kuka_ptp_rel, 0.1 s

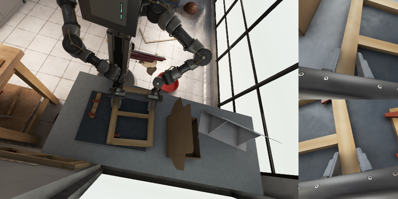R joints 65 -20 -97 61 -57 -57 -35, 541 181 879, 63 11 -77, 17 -98 0, 40. L joints 68 69 -119 117 5 -52 -76, 492 435 884, 70 12 -71, 18 -98 1, 40. Torso joints 821. Base. Camera 859 294 1803, -43 10 -90, -23 95 21

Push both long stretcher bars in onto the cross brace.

R: PTP_REL {A1 0.04, A2 0.35, A3 0.43, A4 0.79, A5 -0.81, A6 -0.39, A7 0.52}
R: GRIP(29.7)
L: PTP_REL {A1 0.23, A2 -0.07, A3 0.19, A4 0.56, A5 -0.64, A6 -0.61, A7 0.40}
L: GRIP(29.8)
